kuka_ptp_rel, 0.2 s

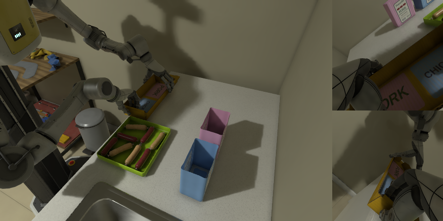R joints 13 34 -56 124 16 -58 6, 461 -52 29, 20 0 -98, 48 87 10, 18, tips 16 35 133, 25 69 135, 6 69 134, -11 66 131. L joints 24 32 -45 108 24 -67 28, 588 125 31, -3 2 -100, -87 49 3, 104, tips 7 26 126, 26 -130 124, 6 -128 125, -11 -128 122. Torso joints 915. Base. Camera 575 -757 607, 5 77 -64, 100 -8 -1

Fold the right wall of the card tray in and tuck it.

R: PTP_REL {A1 2.28, A2 -1.31, A3 -1.06, A4 -0.22, A5 0.20, A6 -6.06, A7 1.35}
R: GRIP(5.8)
R: SET_thumb({thumb_x 2.9, thumb_y -23.4, thumb_z 9.1})
R: SET_index({index_x 1.1, index_y 13.0, index_z 4.0})
R: SET_middle({middle_x 0.0, middle_y 7.0, middle_z 2.8})
R: SET_ring({ring_x 0.0, ring_y 4.1, ring_z 1.0})
L: PTP_REL {A1 0.24, A2 -0.15, A3 -0.10, A4 -0.18, A5 0.08, A6 -0.39, A7 0.08}
L: SET_thumb({thumb_x -0.8, thumb_y -0.6, thumb_z -0.1})
L: SET_middle({middle_x 0.1, middle_y 1.2, middle_z 0.0})
